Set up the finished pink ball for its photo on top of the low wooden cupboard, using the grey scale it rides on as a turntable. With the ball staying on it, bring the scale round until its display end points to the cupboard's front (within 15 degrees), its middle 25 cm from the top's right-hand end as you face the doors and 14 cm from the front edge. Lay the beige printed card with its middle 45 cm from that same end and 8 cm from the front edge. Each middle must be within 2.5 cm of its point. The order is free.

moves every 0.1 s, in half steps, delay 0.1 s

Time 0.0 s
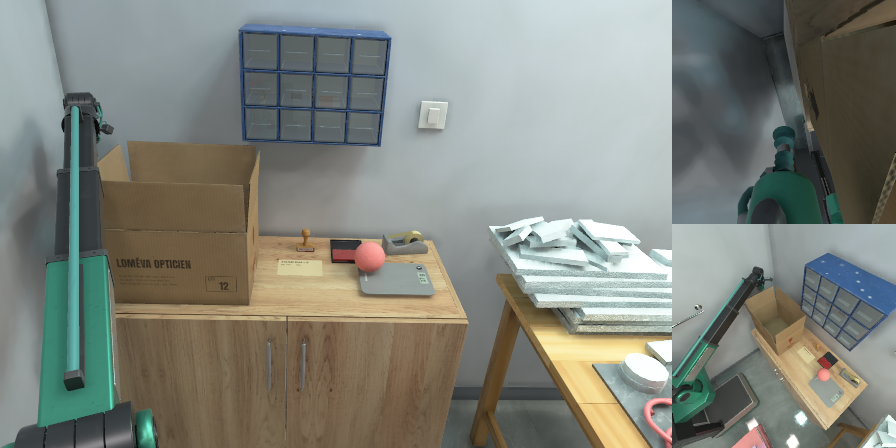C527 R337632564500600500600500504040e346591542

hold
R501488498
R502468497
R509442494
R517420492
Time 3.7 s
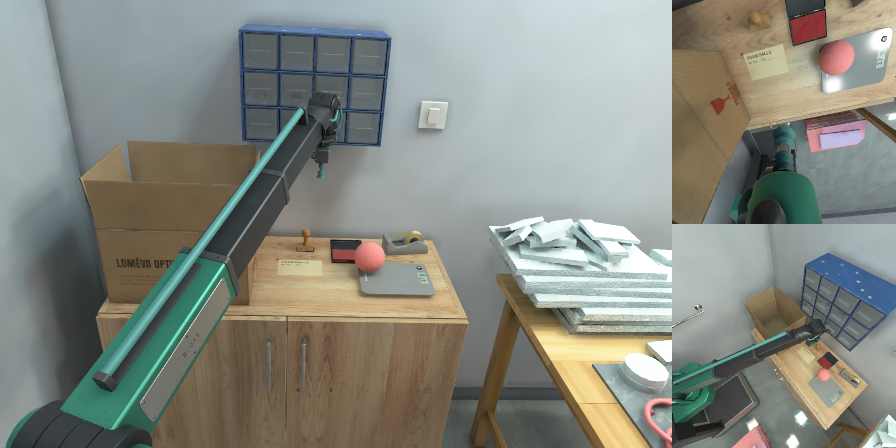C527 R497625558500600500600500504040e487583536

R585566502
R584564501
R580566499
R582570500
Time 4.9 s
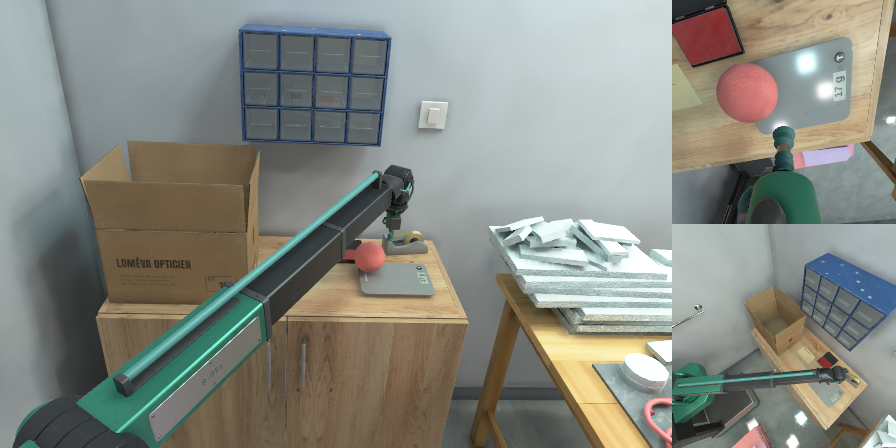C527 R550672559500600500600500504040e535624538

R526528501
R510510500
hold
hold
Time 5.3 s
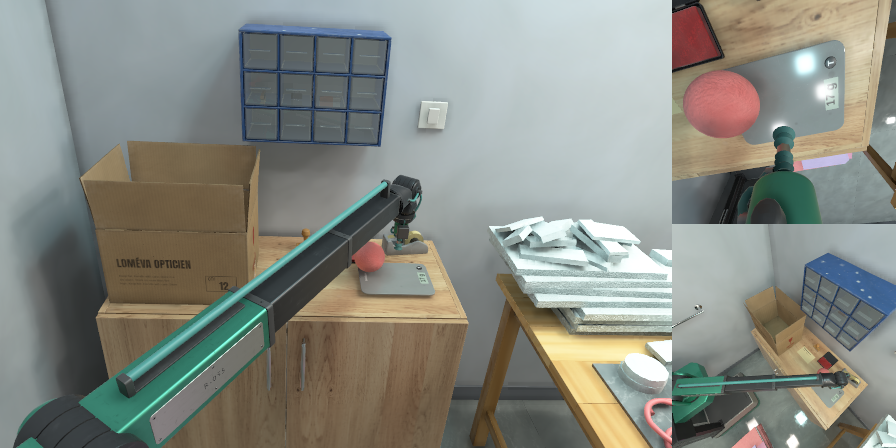C527 R555677559500600500600500504040e541631538

R500500500
R498510499
R499524497
R502546494
R501566491
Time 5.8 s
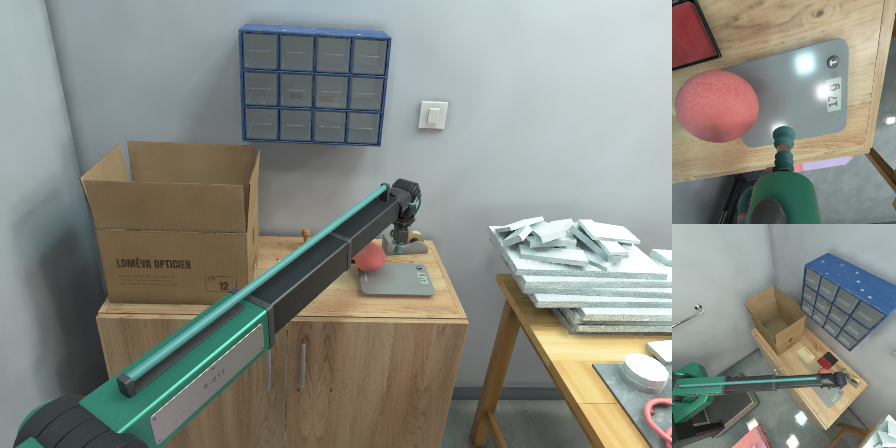C527 R555681559500600501600500504040e541633538

R500578493
R501576496
R501564498
R500544500
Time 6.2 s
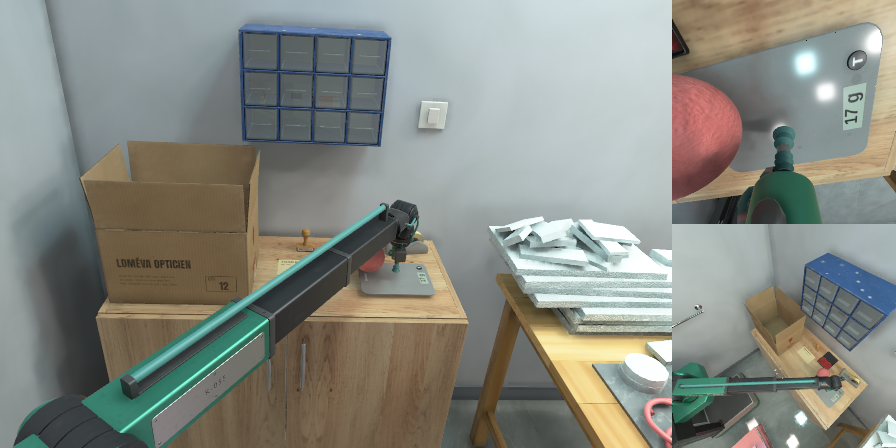C527 R555697557500600500600500504040e541647536

R500526500
R500516500
R500508500
hold
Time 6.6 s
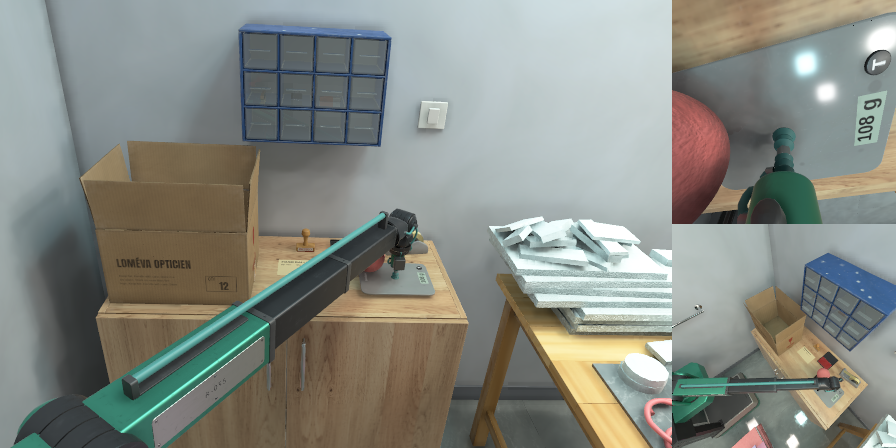C527 R555703557500600501600500504040e541654536

R500502500500500500460
hold
hold
hold
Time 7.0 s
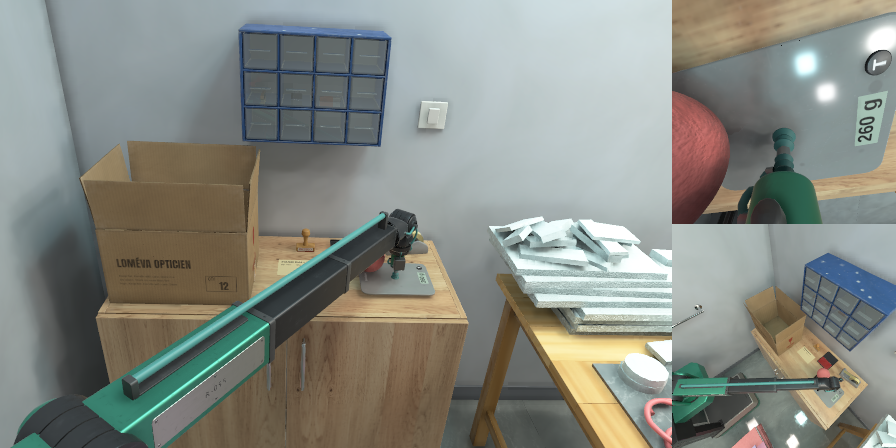C527 R555703557500600501600500504000e541654536

hold
hold
hold
hold
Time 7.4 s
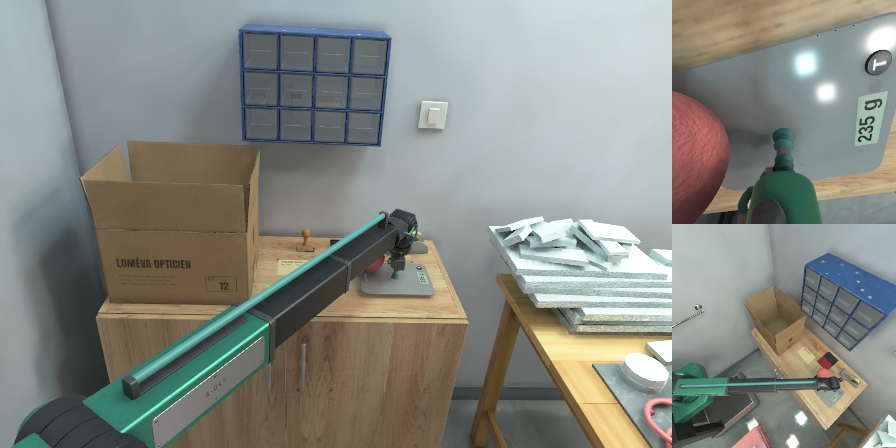C527 R555703557500600501600500504000e541654536

hold
hold
hold
R500498500
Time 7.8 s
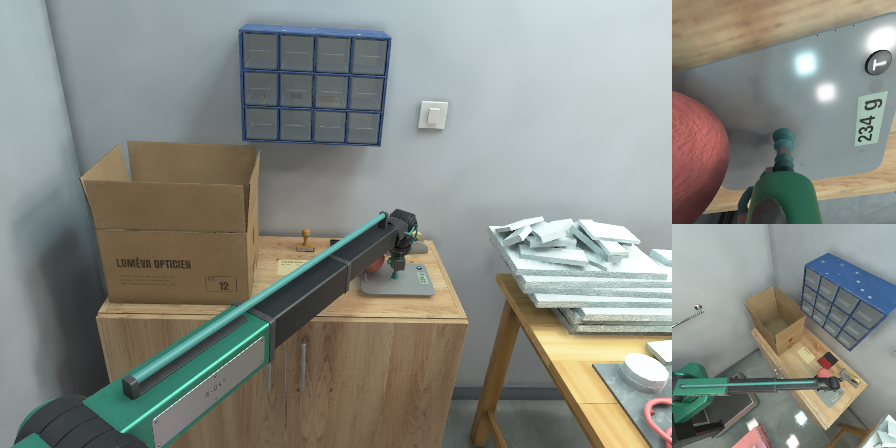C527 R555703557500600501600500504000e541654536

R500492500
hold
R498492499
hold
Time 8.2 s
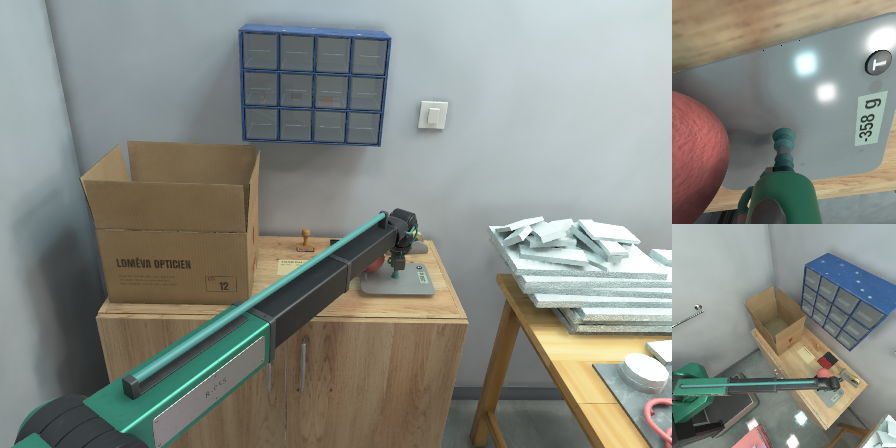C527 R555702557500600500600500504000e541653536

hold
R499496497500504500500
R497496493500508500500
R496496488500514500500
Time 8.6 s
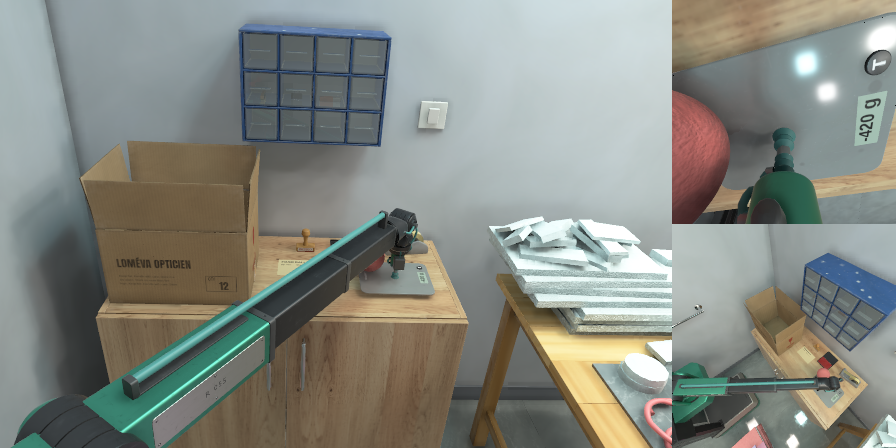C527 R555702557500600500600500502000e541653536

R495496482500520500500
R493494478500526500500
R491494477500532500500
R490494479500534500500
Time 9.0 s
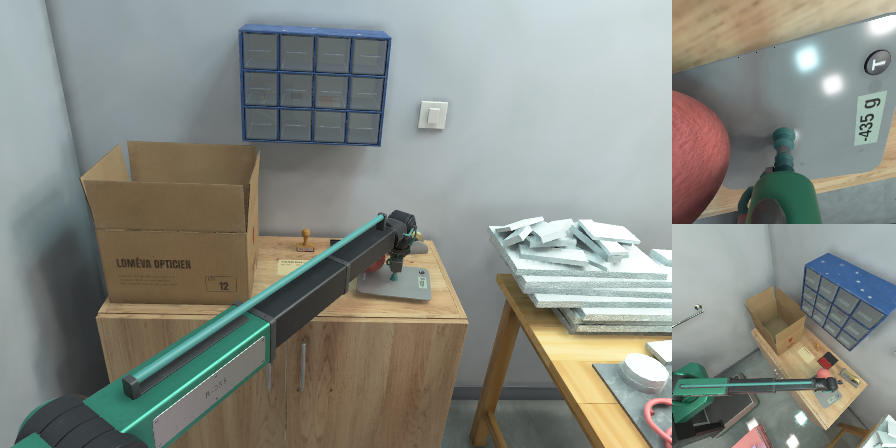C527 R553702553500600500599500485000e540653533

R489496480500534500500
R488496482500534500500
R488498485500534500500
R488498489500534500500
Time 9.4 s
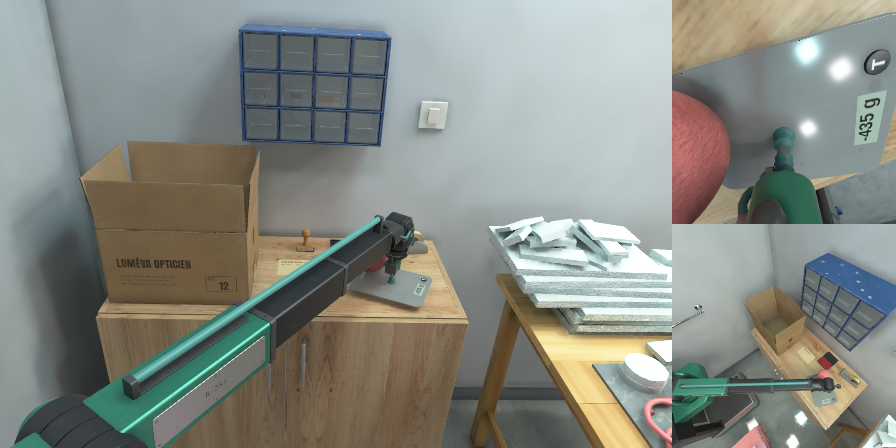C527 R551702549500600500591500460000e537653528

R487496491500536500500
R487496494500536500500
R486496495500536500500
R484496499500534500500
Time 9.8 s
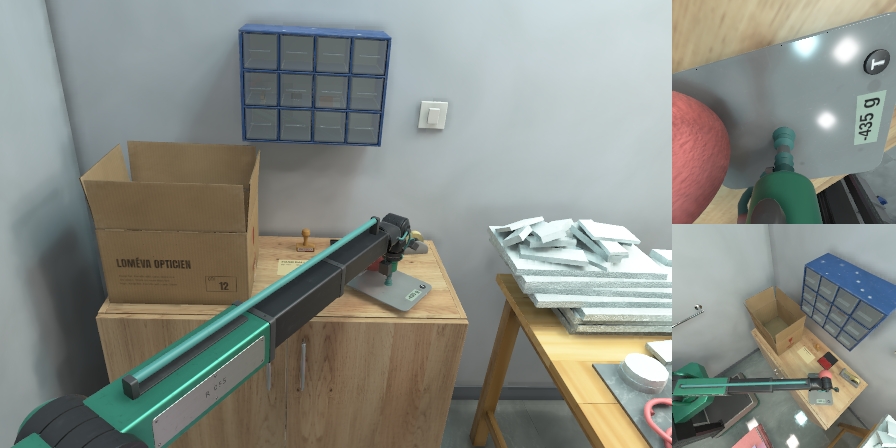C527 R548702547500600500577500436000e535653526

R484496499500534500500
R486496500502536501500
R486498503502536501500
R485498504500534500500
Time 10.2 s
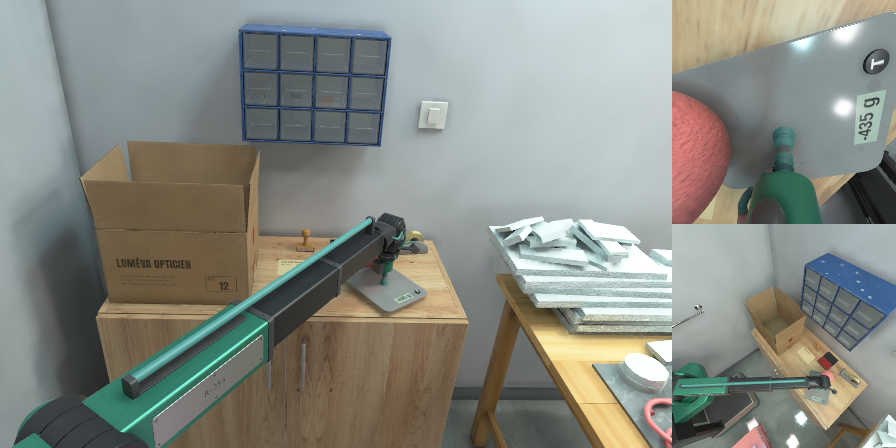C527 R545702547500600500557500418000e532653526

R483496503500534500500
R483496503500536500500
R485496504500536500500
R486498507500532500500
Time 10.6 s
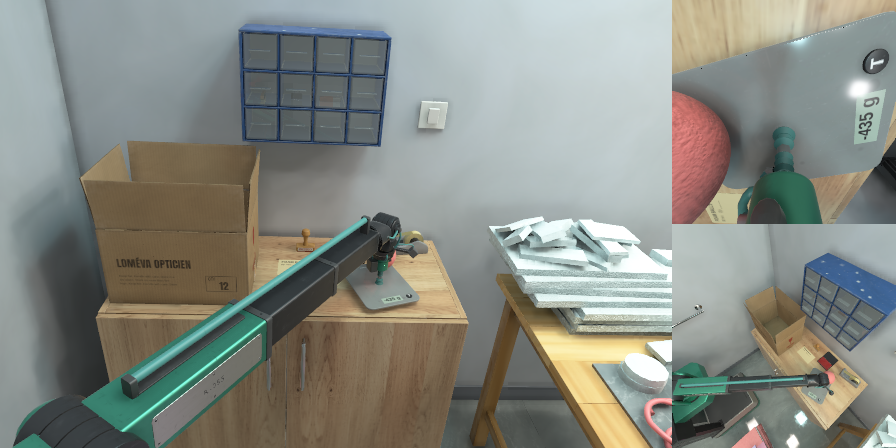C527 R542702548500600500532500405000e528653527

R484496506500530500500
R487496505500526500500
R491496503500522500500
R494498501500516500500
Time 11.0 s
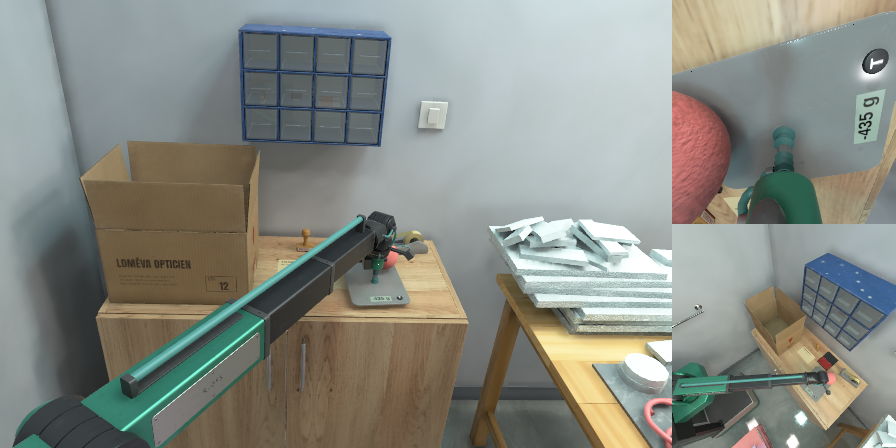C527 R539702550500600500511500401000e526653528

R496500499500510500500
R497502501
R500506500500502500530
R500508500
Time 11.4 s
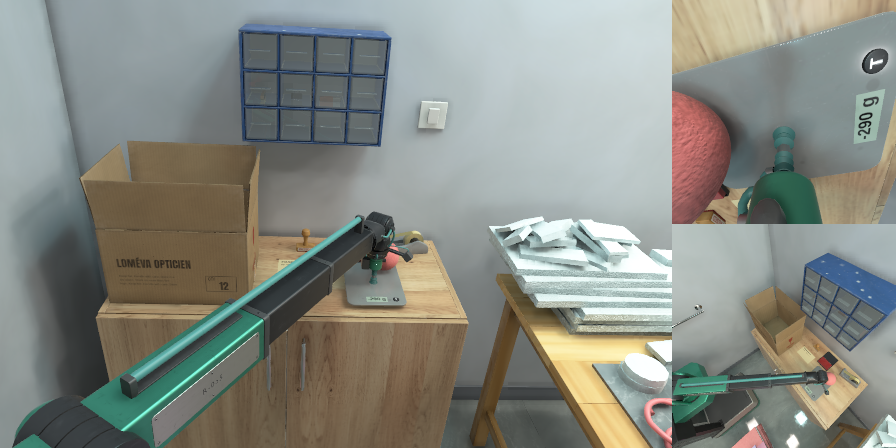C527 R538702550500600500504500400000e525653528

hold
hold
hold
hold
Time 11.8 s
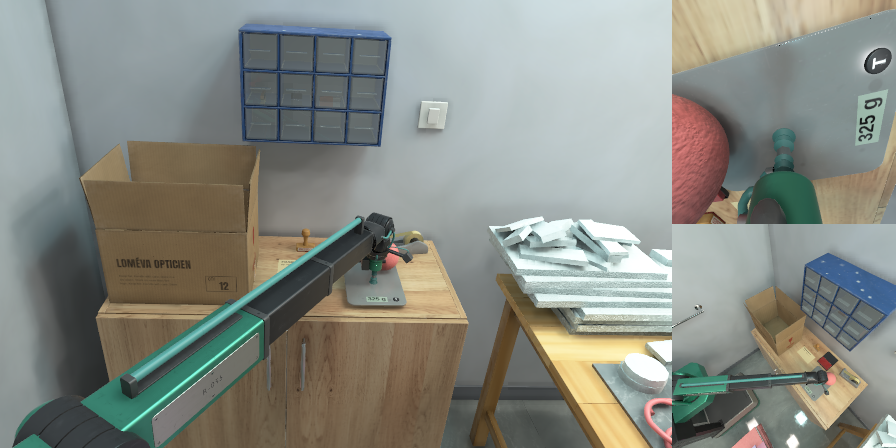C527 R538703550500600500504500400040e525654528

hold
hold
hold
R497488501
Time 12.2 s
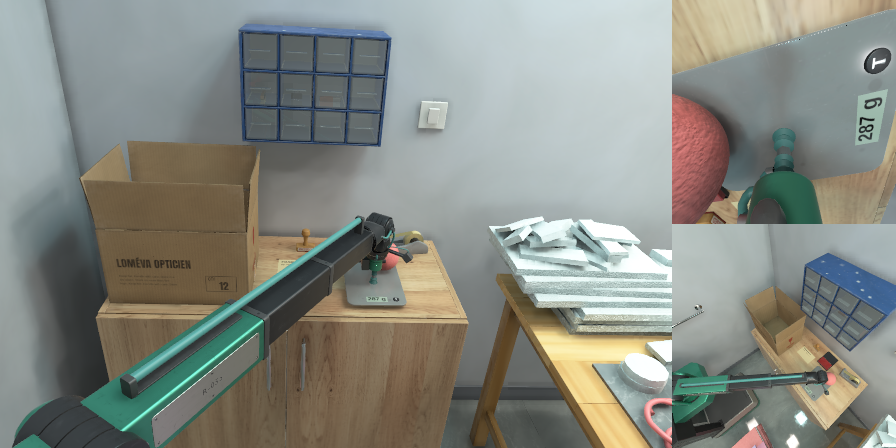C527 R538703550500600500504500400040e525654528

R489470505
R463460516
R433458527
R410468536
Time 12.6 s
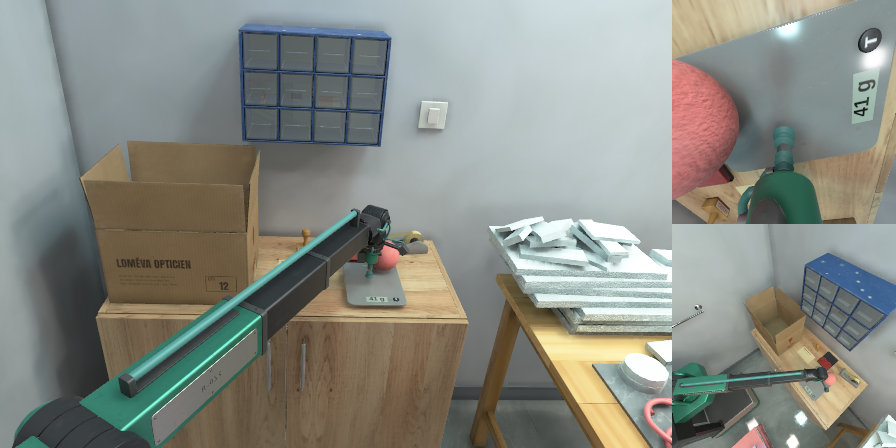C527 R532696552500600500504500400040e522649530

R403484540
R399496542
R397500541
R398506540
